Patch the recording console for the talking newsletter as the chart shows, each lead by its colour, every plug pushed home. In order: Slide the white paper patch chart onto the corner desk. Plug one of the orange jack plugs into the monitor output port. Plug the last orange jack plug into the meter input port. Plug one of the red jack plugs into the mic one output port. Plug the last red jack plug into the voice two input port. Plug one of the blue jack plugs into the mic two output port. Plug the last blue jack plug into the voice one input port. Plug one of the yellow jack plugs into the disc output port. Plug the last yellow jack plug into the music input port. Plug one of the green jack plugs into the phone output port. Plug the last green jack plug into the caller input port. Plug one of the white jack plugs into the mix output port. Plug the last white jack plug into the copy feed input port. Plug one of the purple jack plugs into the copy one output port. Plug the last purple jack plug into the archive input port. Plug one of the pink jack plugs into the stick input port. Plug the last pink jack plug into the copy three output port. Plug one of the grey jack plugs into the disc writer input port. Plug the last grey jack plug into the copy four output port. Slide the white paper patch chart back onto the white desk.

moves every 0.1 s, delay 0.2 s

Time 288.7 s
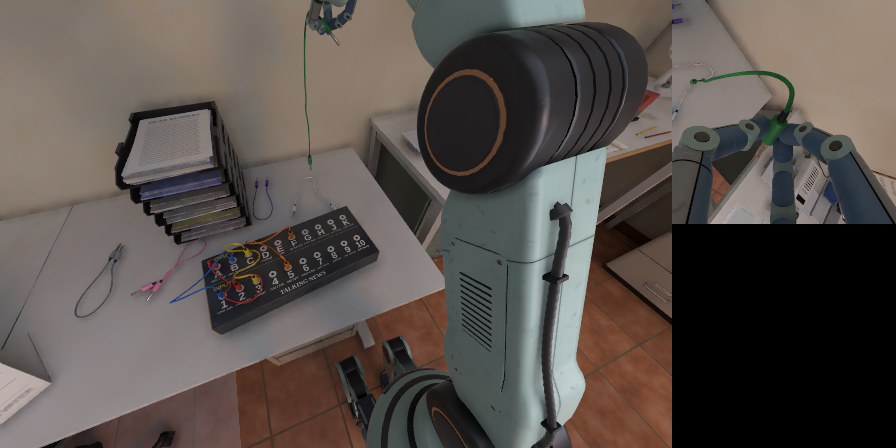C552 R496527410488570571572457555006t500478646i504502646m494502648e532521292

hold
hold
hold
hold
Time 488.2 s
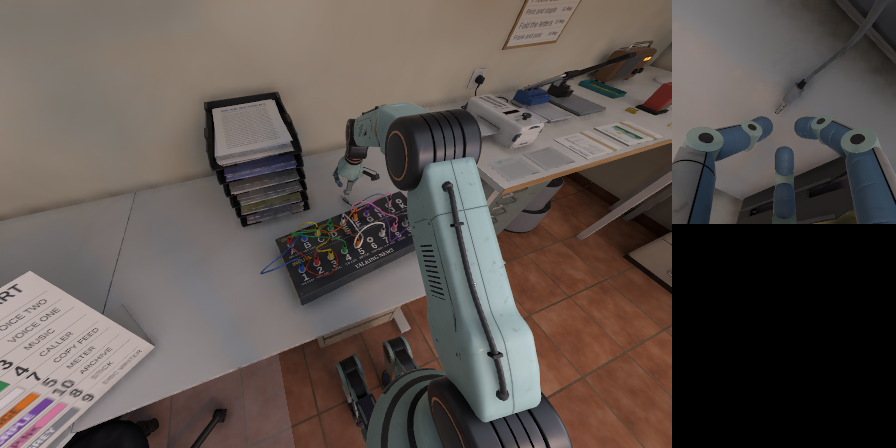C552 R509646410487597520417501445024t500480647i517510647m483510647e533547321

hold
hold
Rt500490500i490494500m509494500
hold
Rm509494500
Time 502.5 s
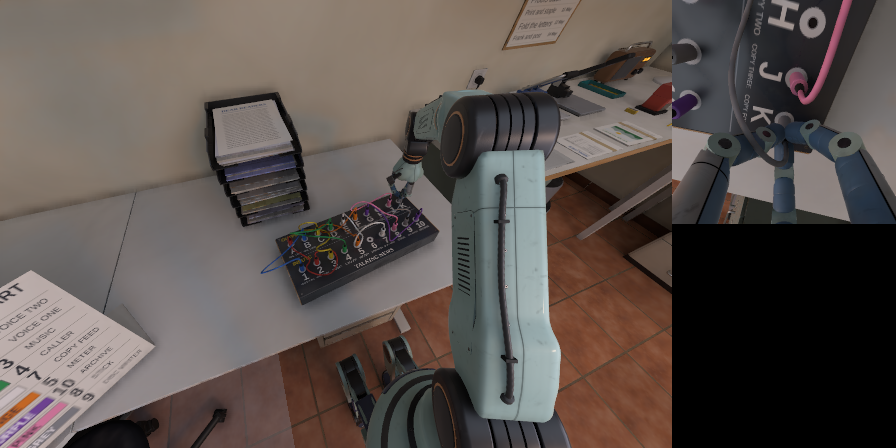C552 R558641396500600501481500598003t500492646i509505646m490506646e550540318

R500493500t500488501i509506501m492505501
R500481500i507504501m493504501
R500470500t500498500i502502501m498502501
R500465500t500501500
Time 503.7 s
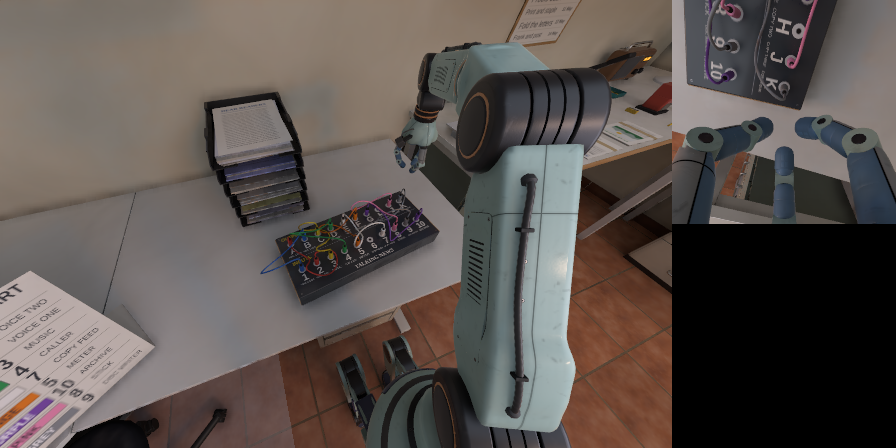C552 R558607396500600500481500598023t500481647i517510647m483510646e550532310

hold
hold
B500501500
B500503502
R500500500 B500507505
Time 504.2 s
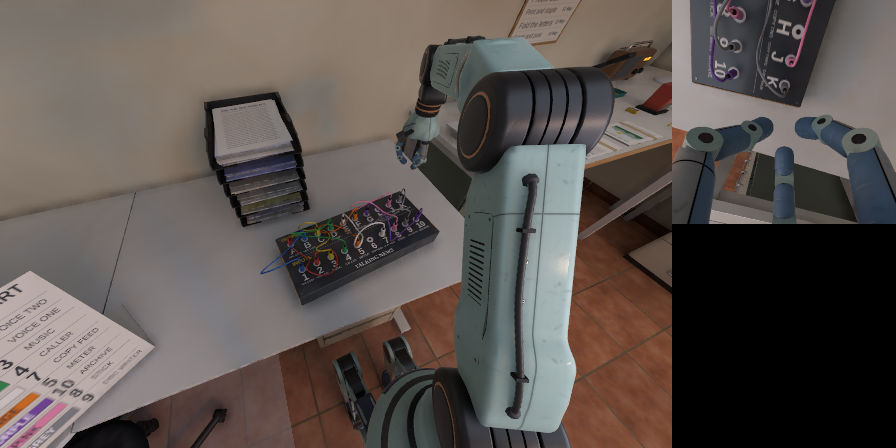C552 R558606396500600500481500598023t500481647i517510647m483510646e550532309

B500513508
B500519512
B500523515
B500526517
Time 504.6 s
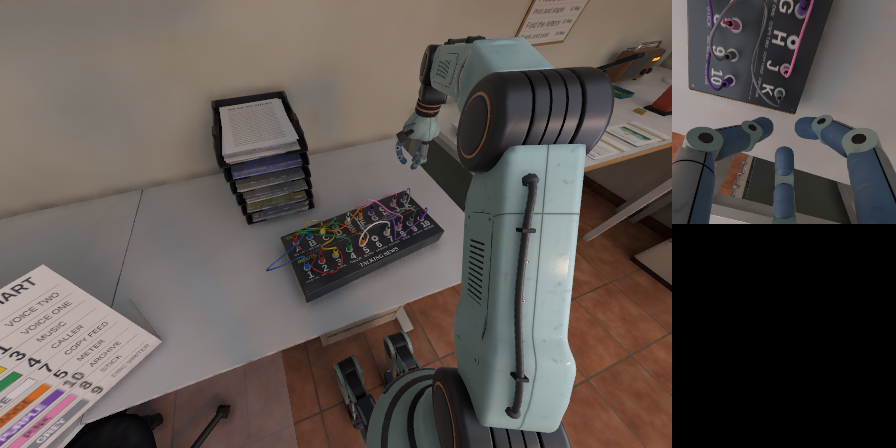C552 R558606396500600500481500598023t500481647i517510647m483510646e550532309

B500529519
B499532521
B499534523
B499536524
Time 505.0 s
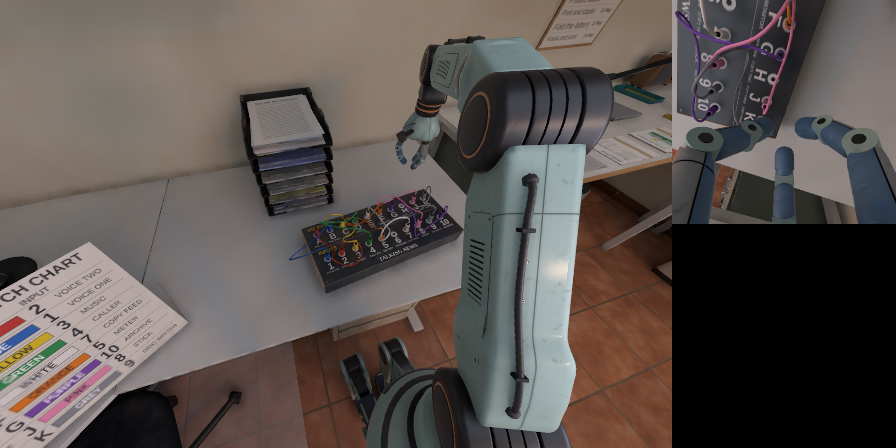C552 R558606396500600500481500598023t500481647i517510647m483510646e550532309

B500536524
B500536523
B500534522
B499533522
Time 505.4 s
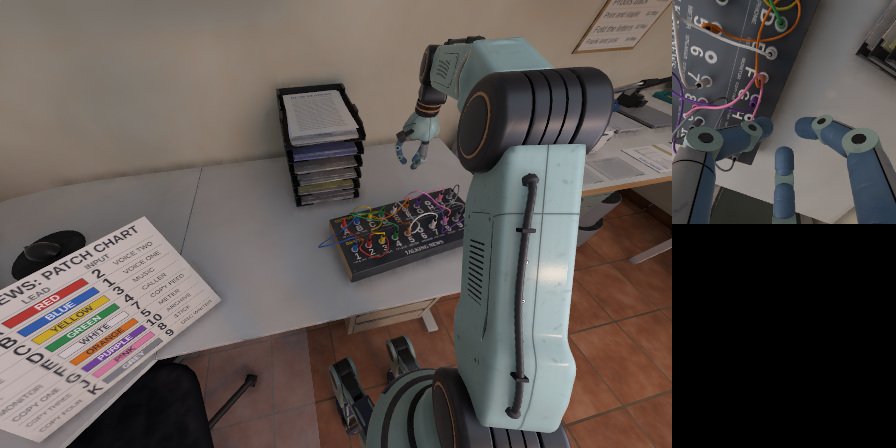C552 R558606396501600500481500598023t500481647i517510647m483510646e550532309

B499530520
B500526517
B500522514
B500517511
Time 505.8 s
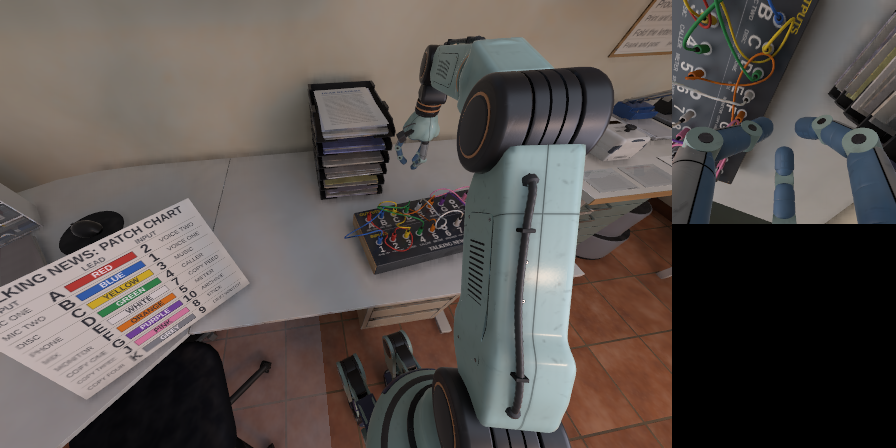C552 R558606396501600500481500598023t500481647i517510647m483510646e550532310

B500513509
B500508506
hold
hold
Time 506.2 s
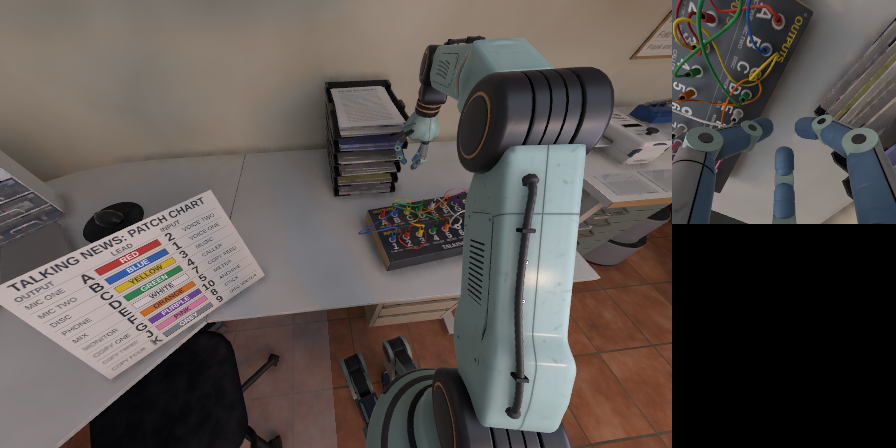C552 R558606396501600500481500598023t500481647i517510647m483510646e550532310

R500485499510499500500t500497500i502501500m498501500
R497470497520498499500t500485500i513507500m487507500
R492463492526493498500t500486500
R485467492528486496500
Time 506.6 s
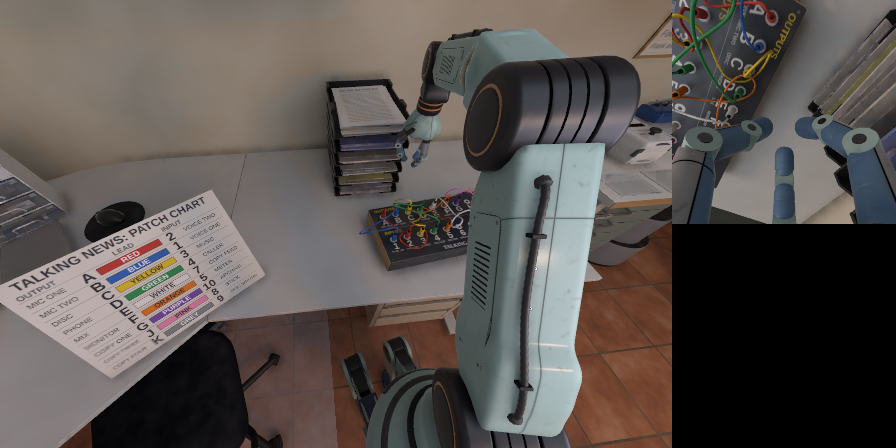C552 R557600396501599515480486597030t500477647i519511647m481512647e549524300

R472468490522478494500
R459469486515472491500
R453477485508469489500
R450485485503468488500
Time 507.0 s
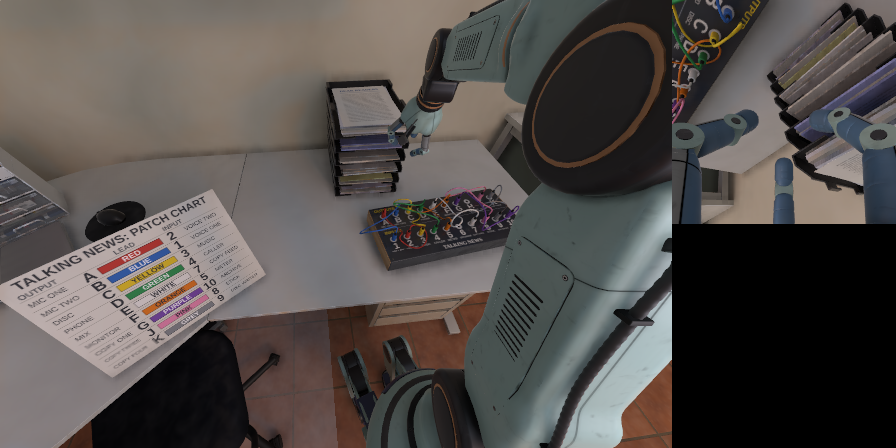C552 R545585392499589546450460576052t500466647i529517647m470517647e544512278

R451491487499468488500
R453495487497468488500
R454498487498468488500
R456500487501468489500
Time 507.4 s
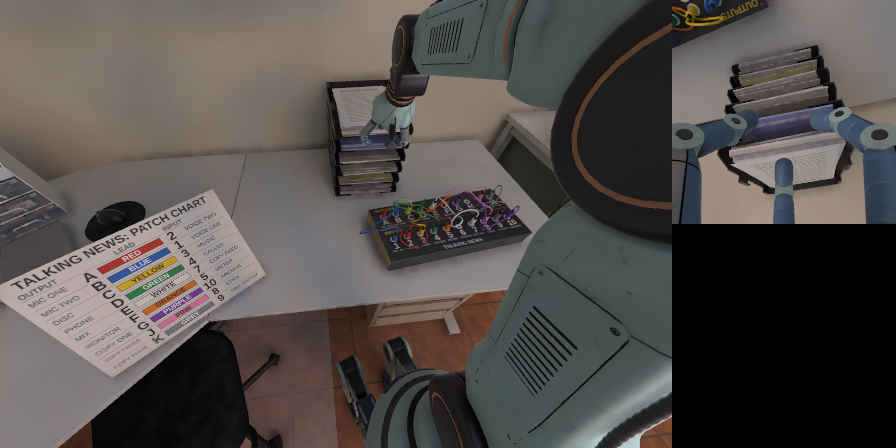C552 R524580386493589545413472541052t500466647i530517647m470517647e542510272

R457500488501468489500
R457500488501468489500
R458500488500468489500
R458500488499467488500
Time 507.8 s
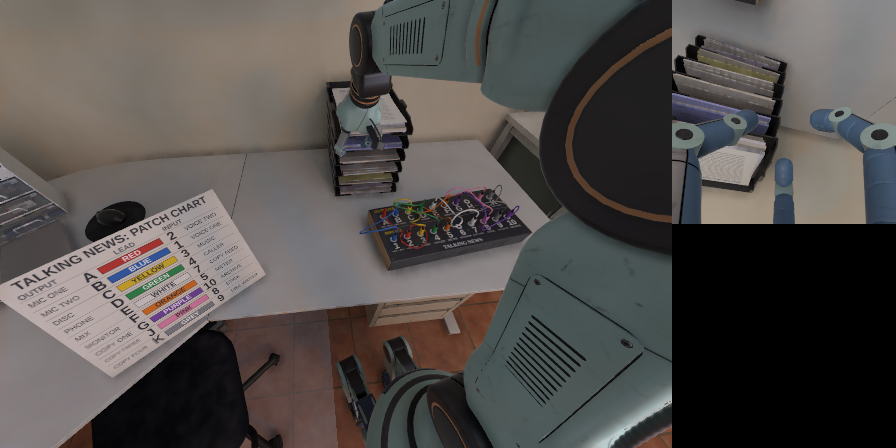C552 R504580380488590542401490495052t500466647i530517647m470517647e540510273

R459500488500468489500
R459501488502467490500
R460500488501468490500
R458500488500467489500
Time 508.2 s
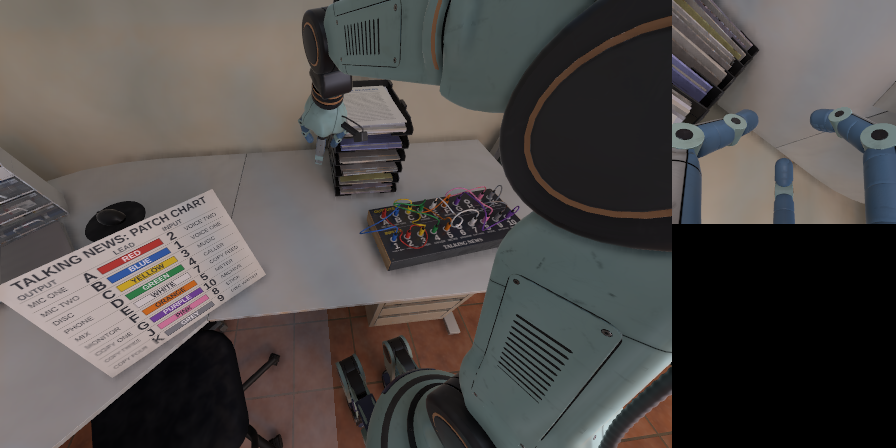C552 R486580375485592537415507448052t500466647i530517647m470517647e536512276

R457500489501467490500
R456500488502467491500
R456500487502467491500
R455500487502467491500
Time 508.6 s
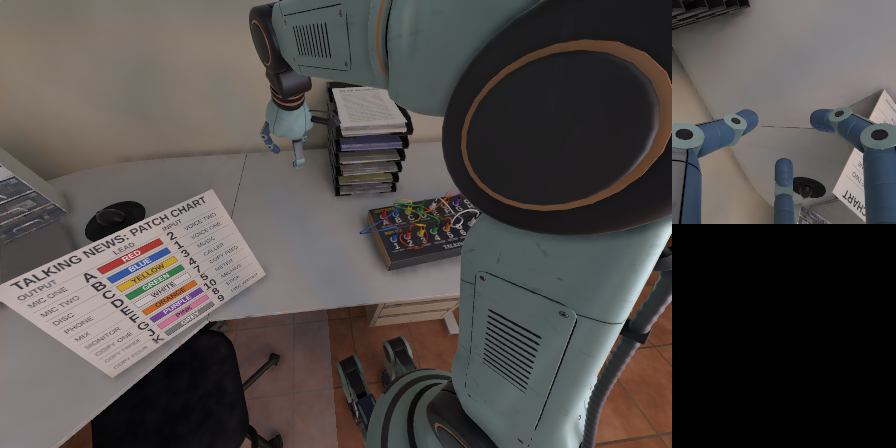C552 R467580369484594530452520414052t500466647i530517647m470517647e529515281

R454501488502467491500
R451501487501467492500
R449502486500468492500
R446504485499467491500
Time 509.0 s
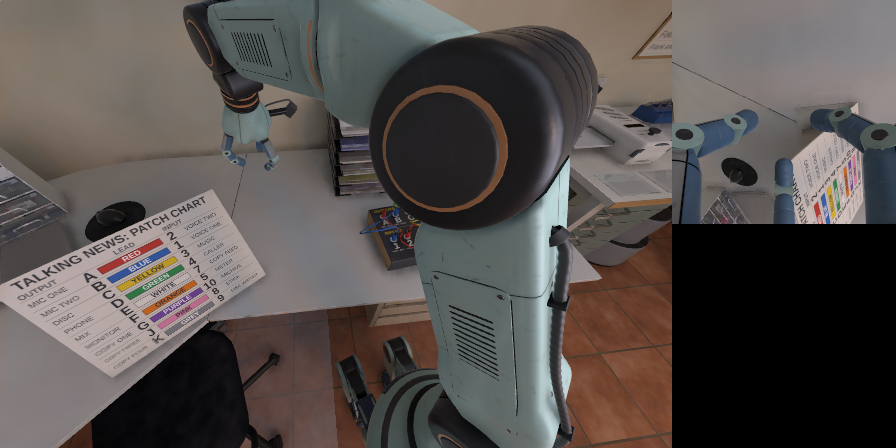C552 R446580363484596525503525403052t500466647i530517647m470517647e518522286

R448508486498470491500
R450512487498473491500
R461519490498480494500
R475527493499488497500
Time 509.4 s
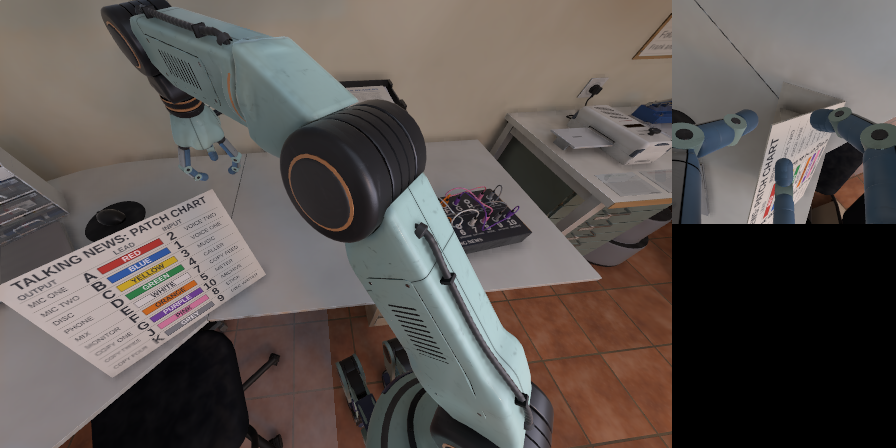C552 R423584357489598516549519415052t500466647i530517647m470517647e497539294

R488520497500493499500
R496508499
hold
hold
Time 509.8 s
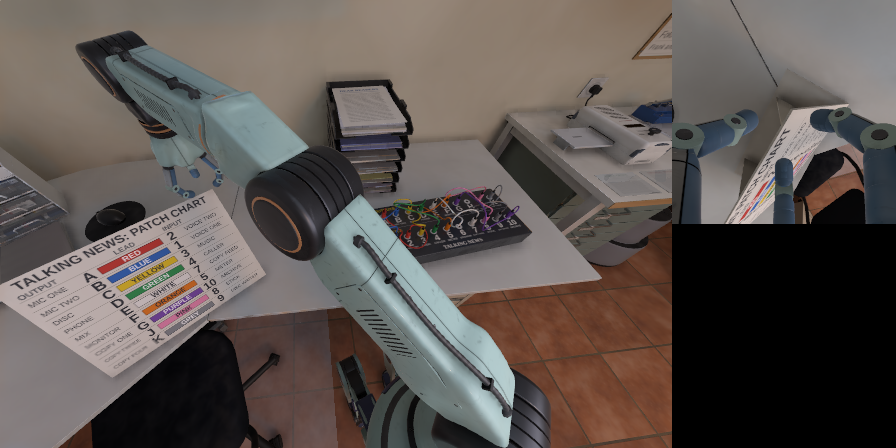C552 R416592355490599514560517422052t500466647i530517647m470517647e491546295

R498504497
R495508494
R496513494
R498518496
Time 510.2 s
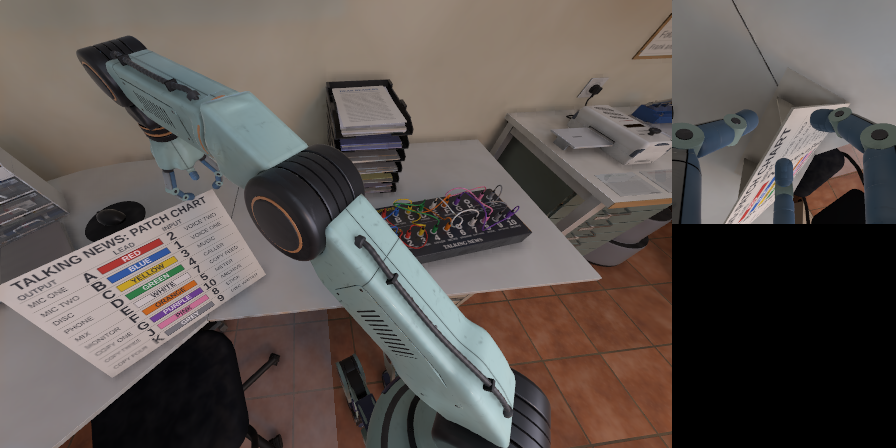C552 R415593353490599514560517422052t500466647i530517647m470517647e491545294

R499517499
R500513500
R500509500
R500504500
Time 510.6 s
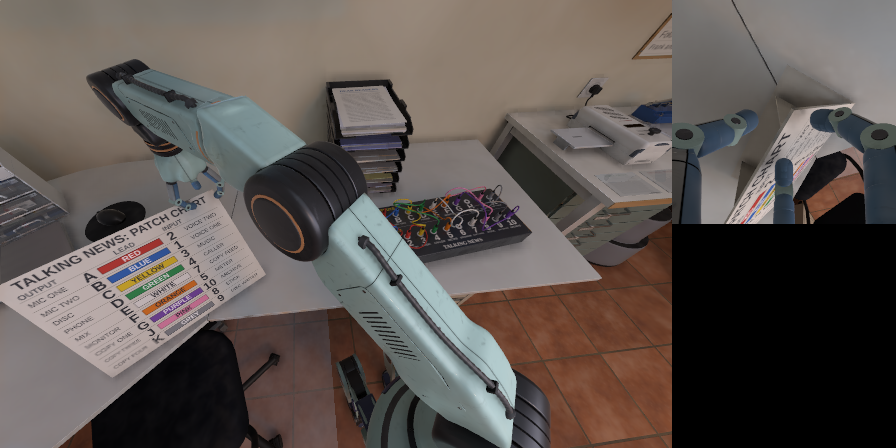C552 R415600352490599514560517422052t500466647i530517647m470517647e492544293

R500502500
hold
hold
hold
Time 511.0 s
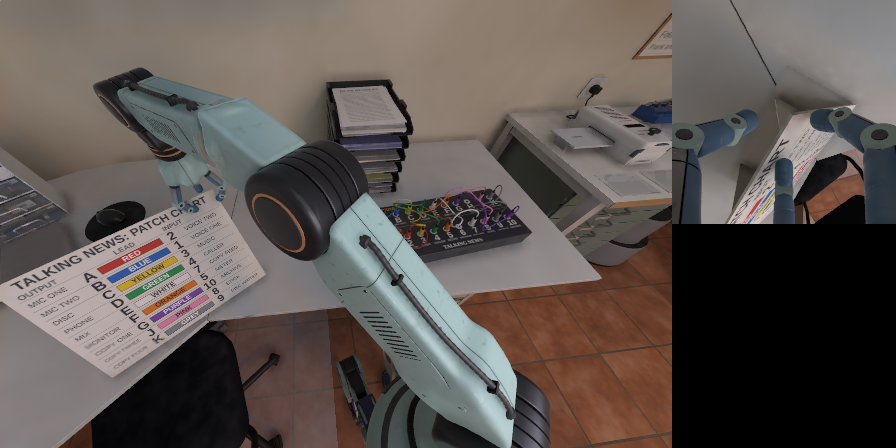C552 R415602352490599514560517422052t500466647i530517647m470517647e492544293

Rt500505500i496498500m504498500
hold
Rt500505500i496498500m504498500
Rt500505500i496497500m504497500
Rt500505500i496497500m504497500
Rt500505500i496497500m504497500
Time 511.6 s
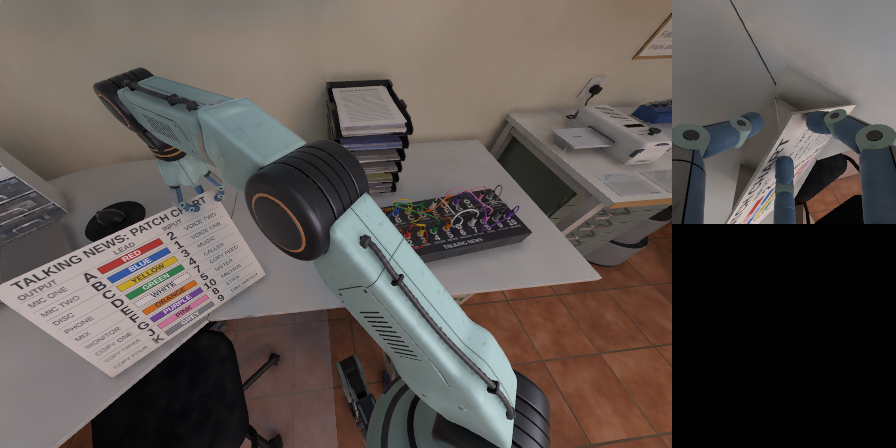C552 R415602352490599514560517422043t500472647i525515647m474516647e492544294

Rt500505500i496498500m504497500
Rt500505500i496498500m505497500
Rt500505500i496498500m505497500
Rt500505500i496498500m505496500
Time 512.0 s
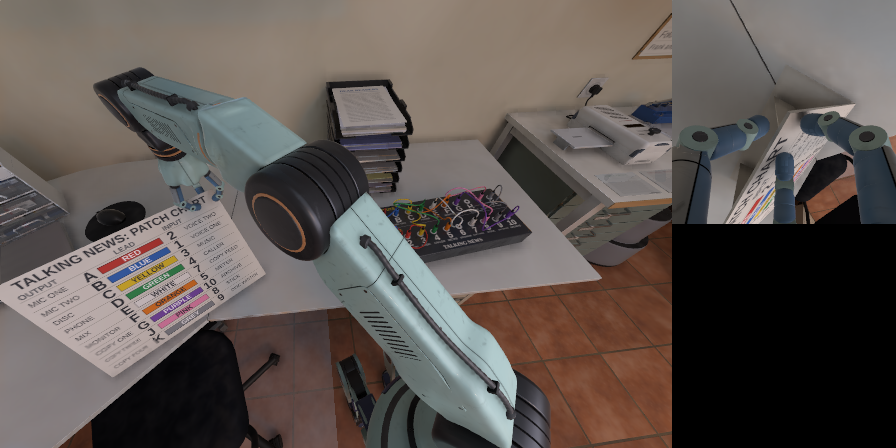C552 R415602352490599514560517422032t500478647i521512647m478513647e492544294

Rt500505500i496498500m505496500
Rt500505500i495498500m505496499
Rt500503500i495497500m505496499
Rt500500499i495497500m506495499
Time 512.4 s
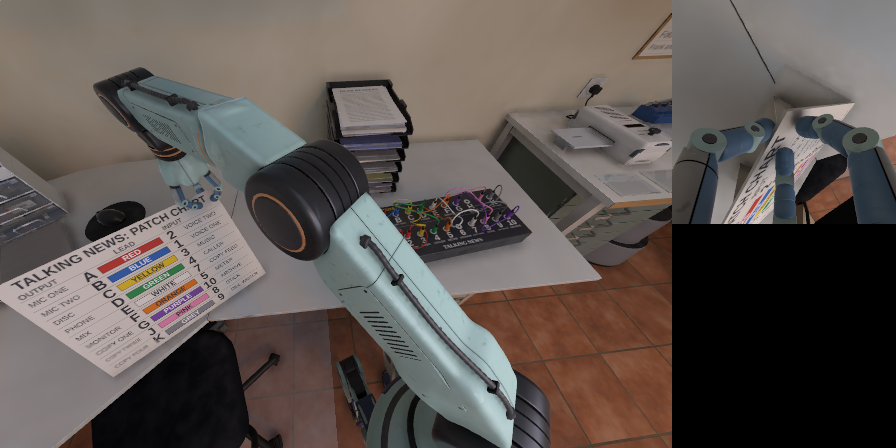C552 R415601352490599514560517422022t500483647i516510647m483511647e492544294

Rt500499499i495497500
Ri495497499m505495499
Ri495497500m505495500
Ri495497500
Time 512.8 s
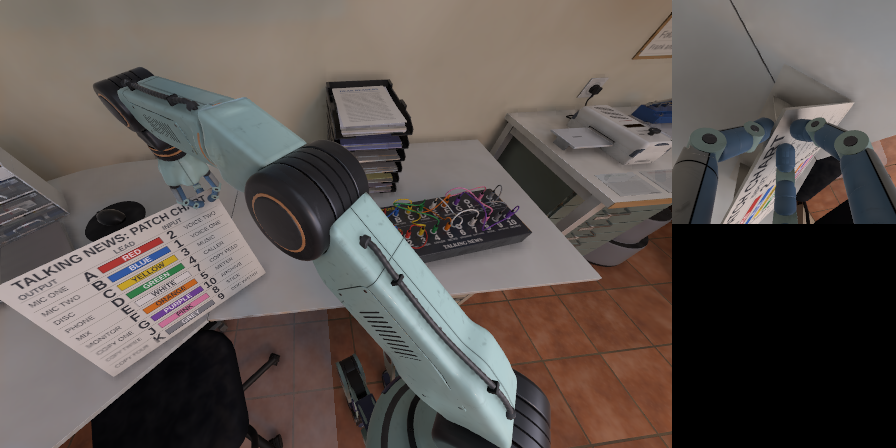C552 R415602352490599514560517422015t500482647i511507647m488509647e492544294

Ri496497500m505496500
Rt500501500i495496500m506495499
Ri496496499m506495498
Rt500505498i495496497m505495497
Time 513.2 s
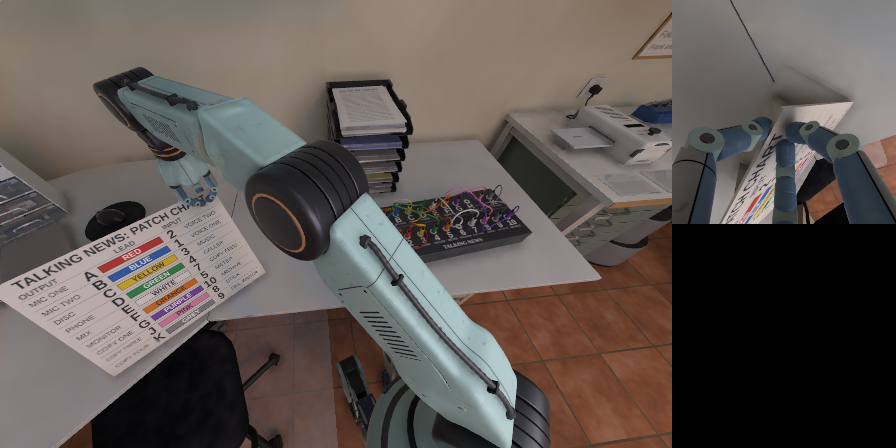C552 R415601352490599514560517422011t500480647i507505648m492507648e492544294

Rt500509496i491494494m508493494
Rt500512495i488493492m511492492
Ri489493492
hold
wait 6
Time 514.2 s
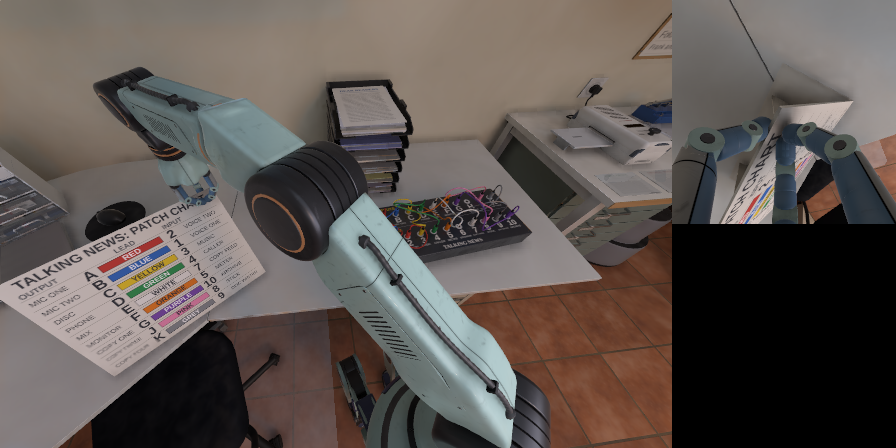C552 R415602352490599513560517422007t500481647i506504646m494505646e492544294

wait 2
R501500498501501501500
R503500494501502501500
R506500488500504500500
R510500483500506500500
R516500481501509500500
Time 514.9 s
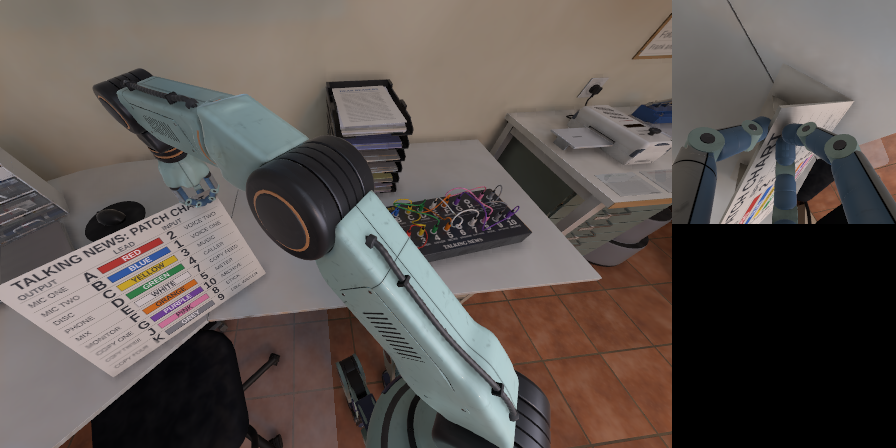C552 R416602350491599514557517420006t500480647i506504646m494505646e494540292

R523500481501512501500
R528500482500514501500
R533500483500515500500
R535501485500515500500
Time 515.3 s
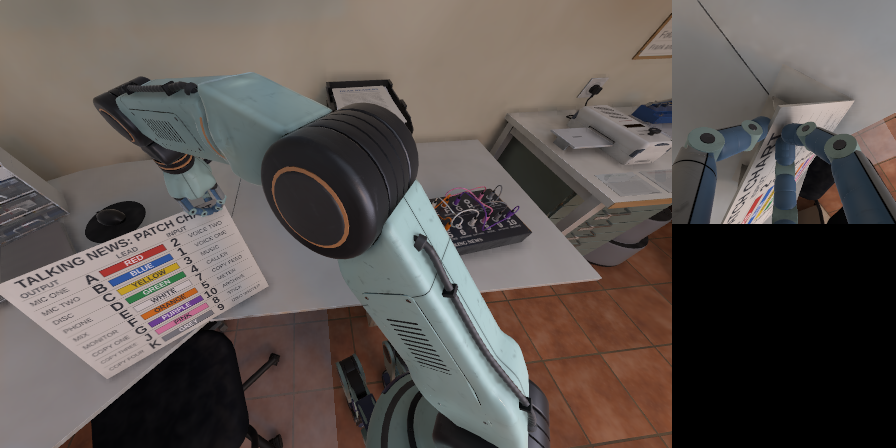C552 R426601341492598516543517411006t500480647i506503646m495504646e504528285

R536501488500515500500
R537501491500513499500
R538501493500512499500
R539500494500511499500
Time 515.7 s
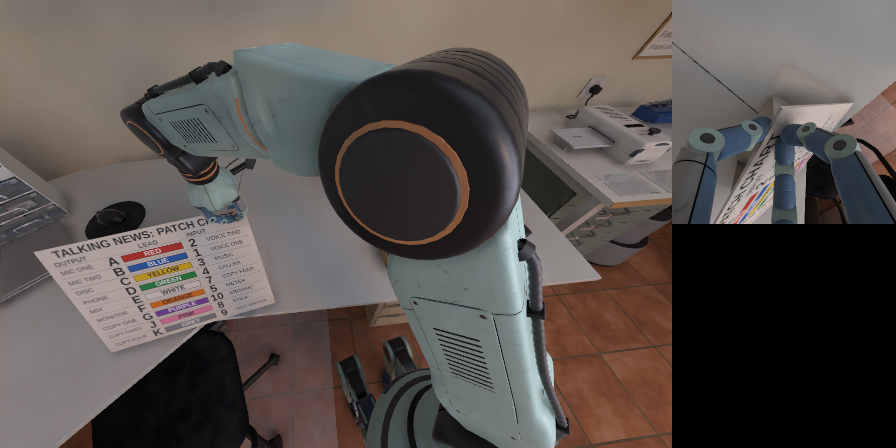C552 R442601336496599517522517404006t500480647i505503646m494504646e516519280

R539501496501509499500
R539501498501507500500
R539501499500505499500
R539501500500504499500
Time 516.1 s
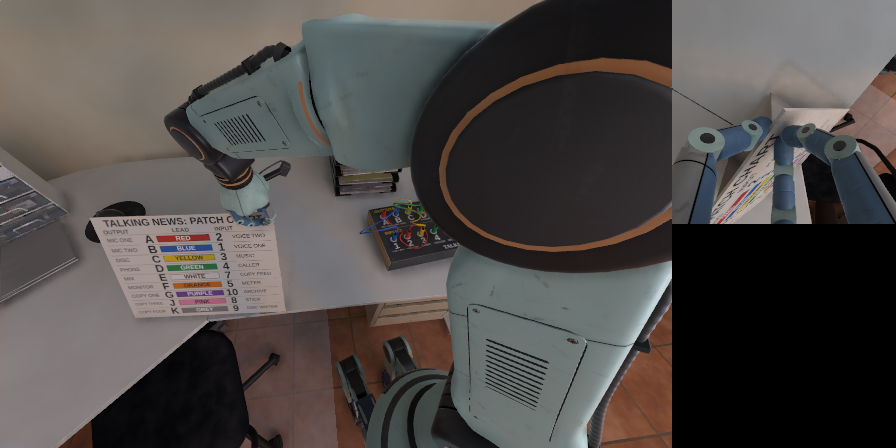C552 R459601334498598517508517402006t500480647i504504645m493503646e528513274

R539501501
R538501502
R536501503
R532501504
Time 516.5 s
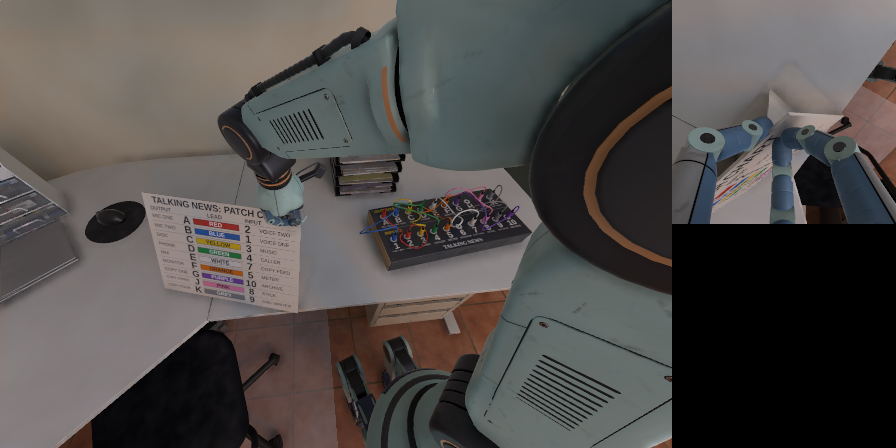C552 R476601334498599517505517402007t500480647i502504645m491502647e537509268

R530501505
R525501505
R520501505
R512501504
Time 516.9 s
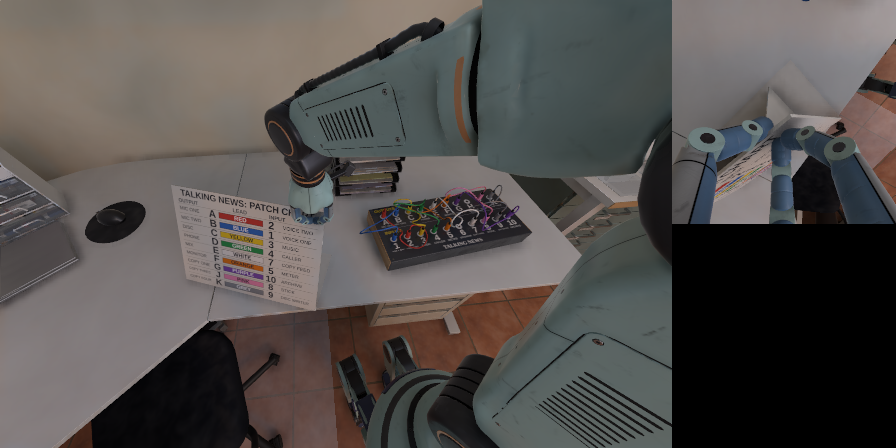C552 R489601336498599517505517402007t500481647i502505644m491502647e543508263

R505501502
hold
hold
R505501503
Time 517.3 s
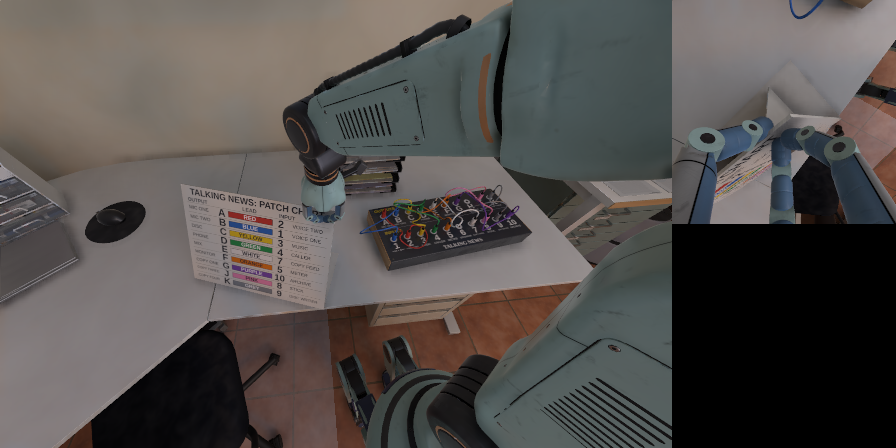C552 R492601336499599517505517402007t500481647i502505644m491502647e544507262

R512501505501501499500
R518501507
R522501509
R522501511500499500500
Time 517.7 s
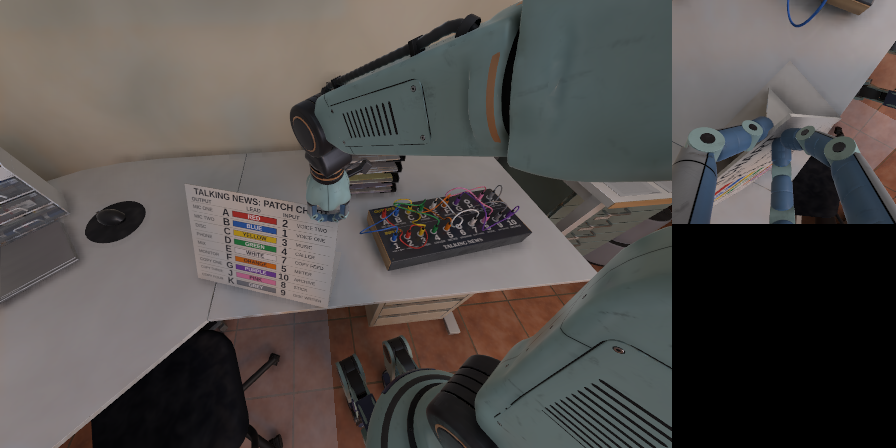C552 R497601338499599517504517402007t500481647i502504645m491503647e544507261

R521501512
R519501513
R517501513501499499500
R515501513
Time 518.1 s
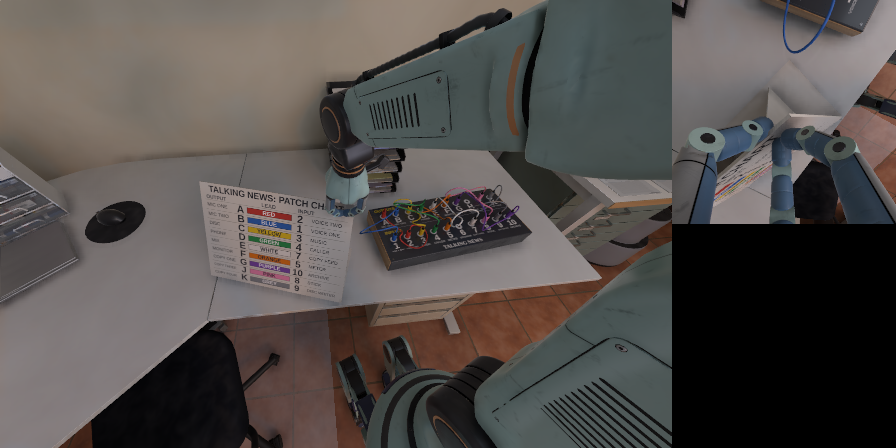C552 R506601343499599517504517401006t500481647i502504645m491503647e545507260

R512501512
R508501511501499499500
R506501510
R504501508501499500500
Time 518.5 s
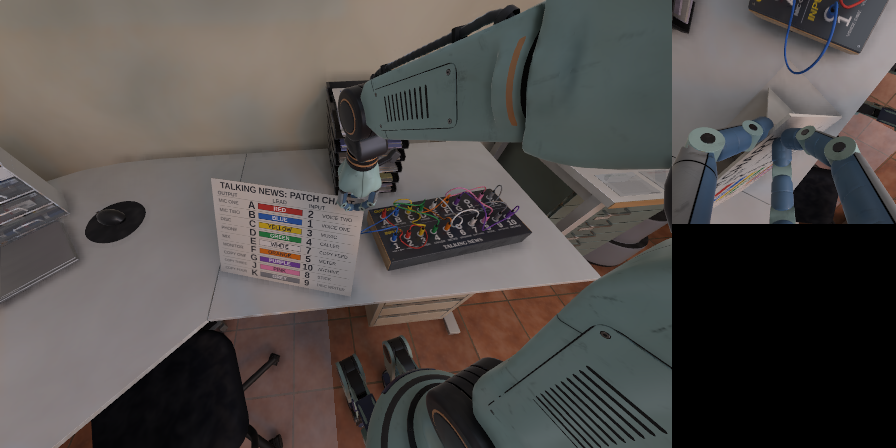C552 R512601347499599517506517402007t500481647i502505645m491503647e544507262

R502501506501499500500
R501501504
hold
hold
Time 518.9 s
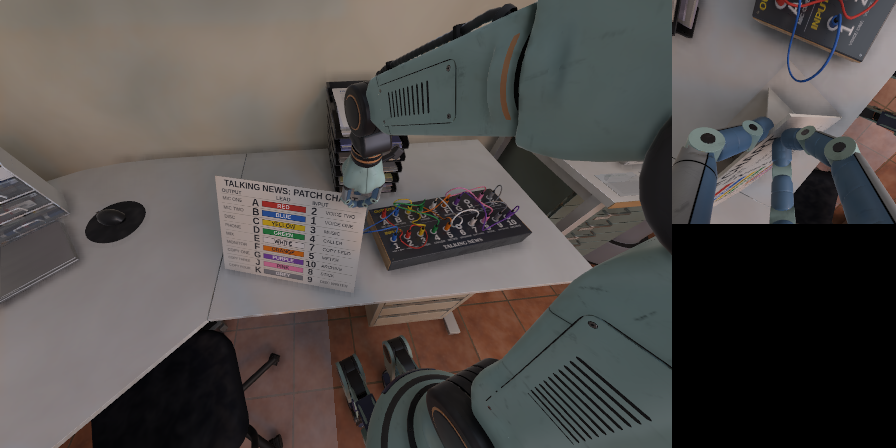C552 R513601349499599517506517402007t500481647i502505645m491503647e544507263

R499501502501505500500t500508497i495494497m510496495
R499501502501510500500t500503499i498498499m503499498
R499501502500512499500t500499500i501501500m499500500
R499501501500512499500t500497500i503502500m497501500
R499501501501512500500t500495500i504503500m495502500
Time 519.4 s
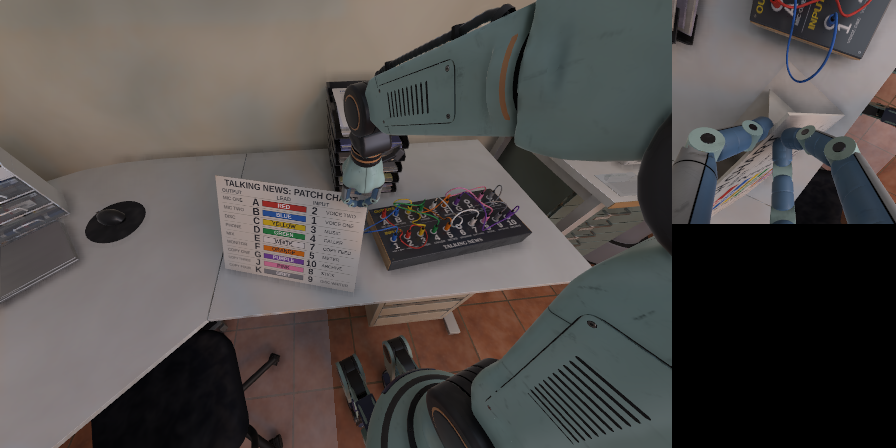C552 R513601349500599517497517402007t500480648i503505645m491504647e543507263

R499499502501512500500t500484499i519510501m481511500
R498494501t500483499i523511502m475515499
R499488501500502500500t500491499m481512499
R500481500t500499500i512505501m493506500
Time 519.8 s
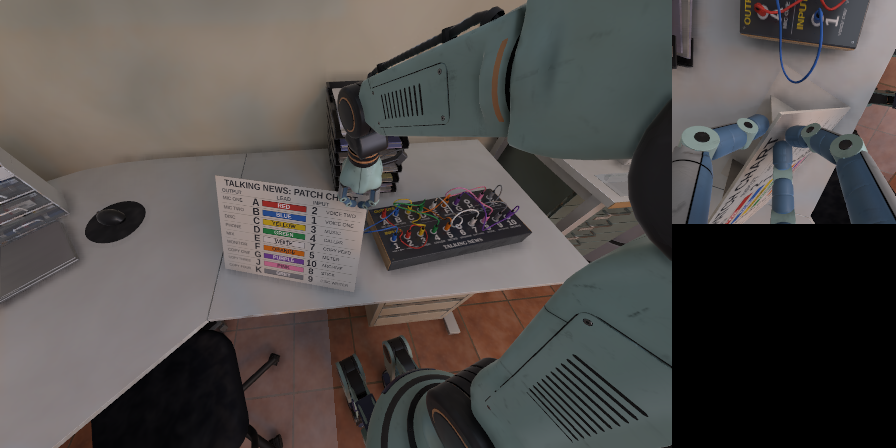C552 R513601349504598517480517404029t500470647i512510646m481509647e543508264

R498477500t500503500
R491478502502500499500m502499501
R483483504503500499500
R472489506m501499500
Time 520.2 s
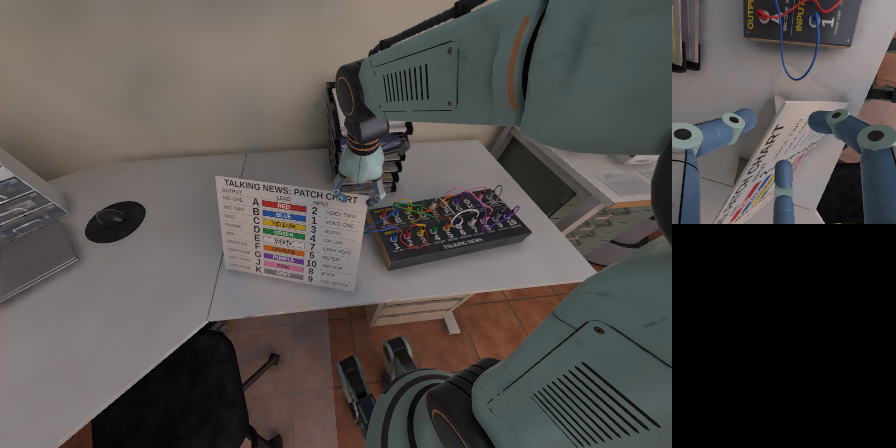C552 R512593349504598517479518404053t500465647i528517647m469518647e544507262

R463495508501500500500
R456499509
R453499510
R452500510
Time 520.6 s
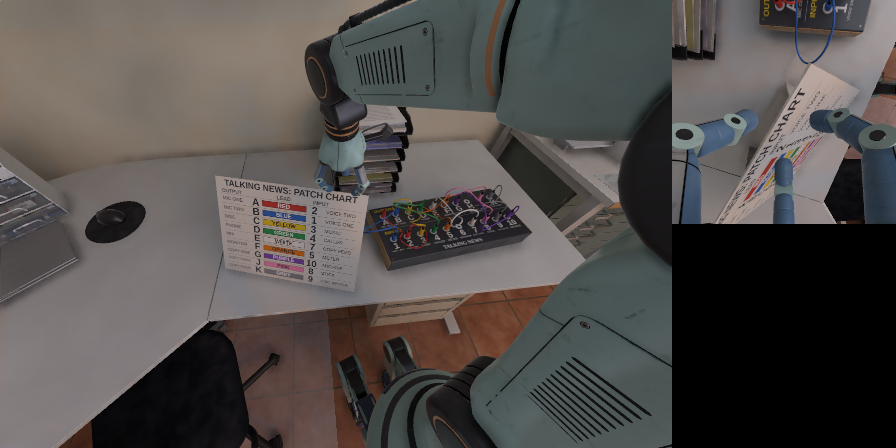C552 R499588352505598520479521404052t500466647i529517647m470517647e540509268

R451501510
R451500511
R451500511
R452501510
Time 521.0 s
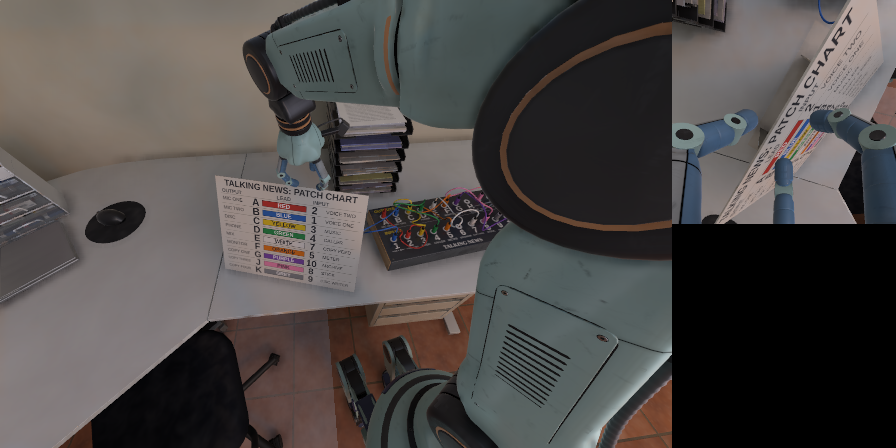C552 R477588357505598520479521404052t500466647i529517647m470517647e528515280

R452501510
R453501510
R456502510
R459504509
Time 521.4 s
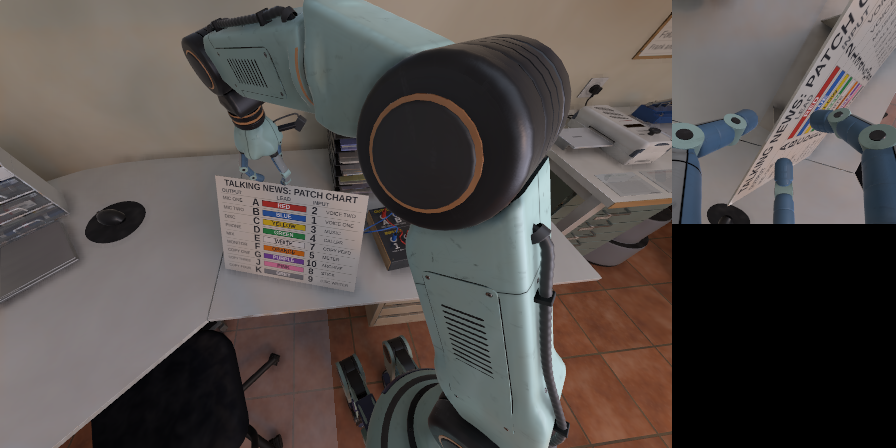C552 R456588361505598520479520404052t500466647i529517647m470517647e514525289

R462506508
R466506507
R473506506
R480506504
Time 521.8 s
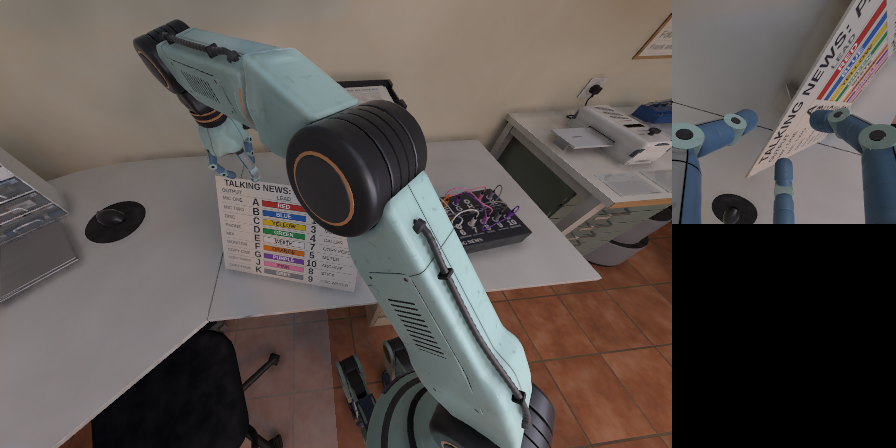C552 R438590365505598520479520404052t500466647i529517647m470517647e499539296

R486505503
R493503502
hold
hold
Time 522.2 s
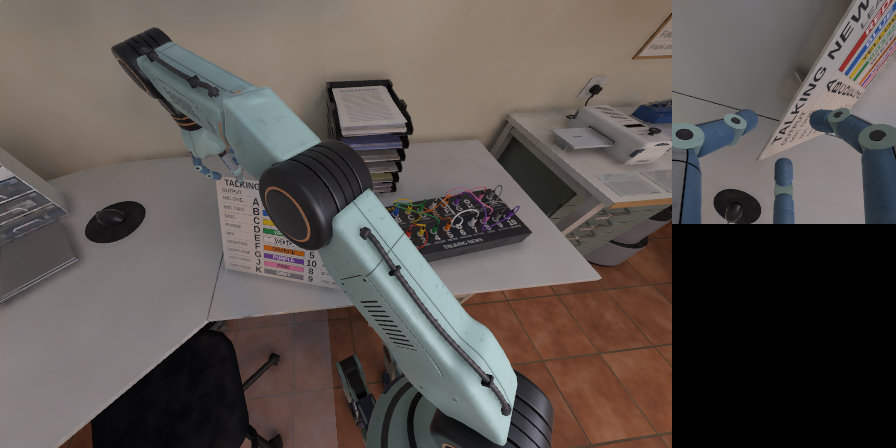C552 R431592366504598520479521404052t500466647i529517647m470517647e493548299

hold
R500505500
R501510500
R501513501
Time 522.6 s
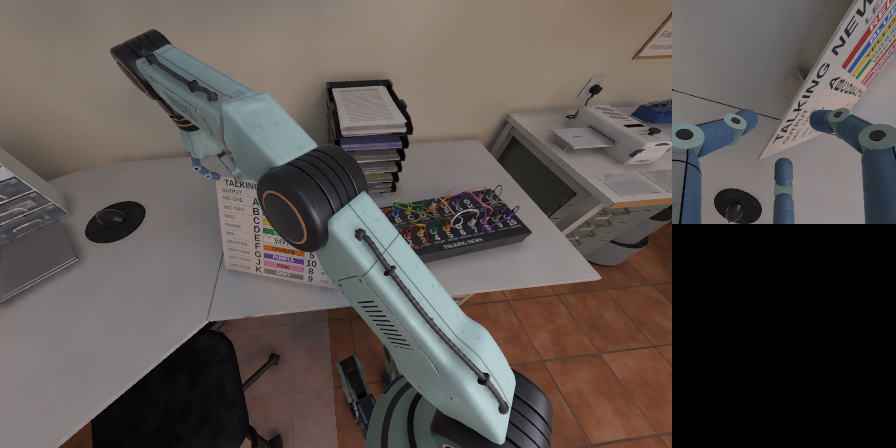C552 R430593367504598520479521404052t500466647i529517647m470517647e493548299

R500515501
R500514500
R500510500
R500507500
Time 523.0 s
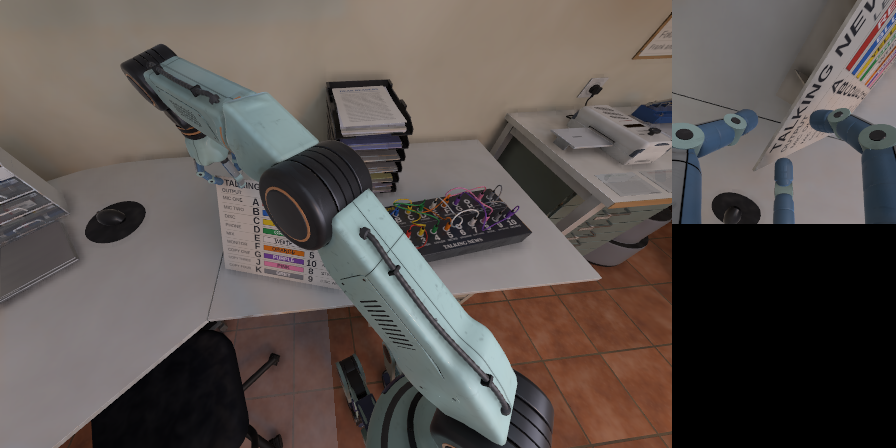C552 R430599367504598520479521404052t500466647i529517647m470517647e494546298

R500505500
hold
hold
hold
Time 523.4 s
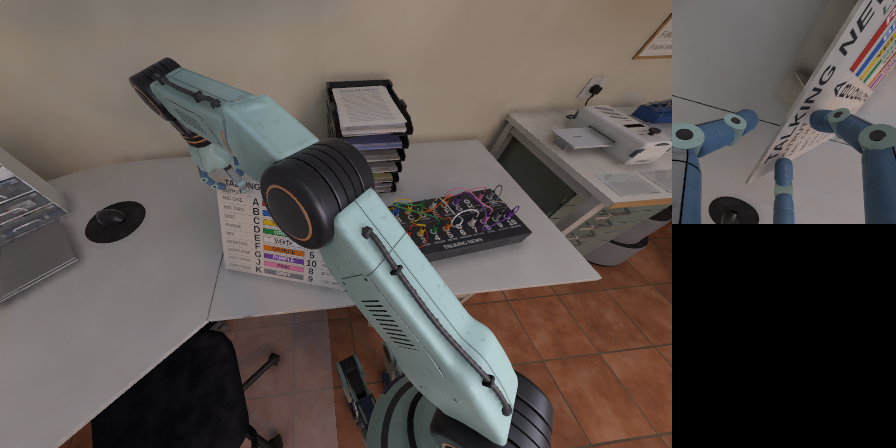C552 R430602367504598520479521404052t500466647i529517647m470517647e495546298

Rt500506500i495496500m505498500
hold
Ri495496500m505498500
Rt500506500i494497500m505497500
Rt500505500i494497500m504497500
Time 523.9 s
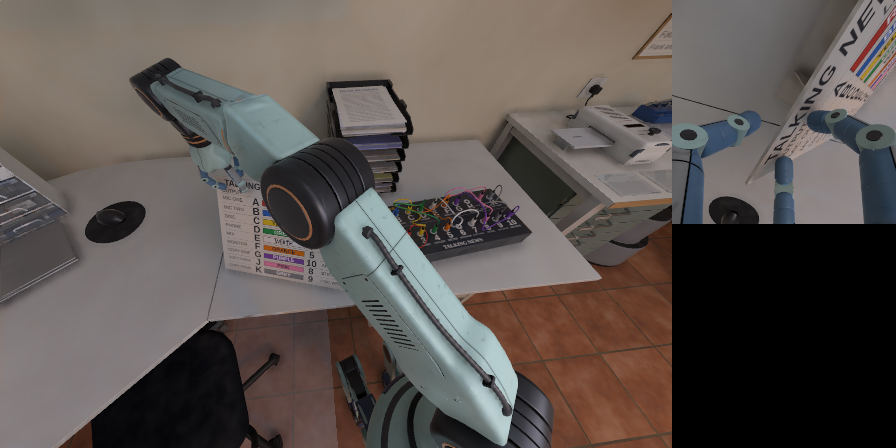C552 R431602367504598520479521404043t500471647i525514647m474515647e495546298

Rt500505500i494497499m504497500
Rt500506500i494496499m505497500
Rt500505500i495496499m505497500
Rt500505500i495497500m505497500
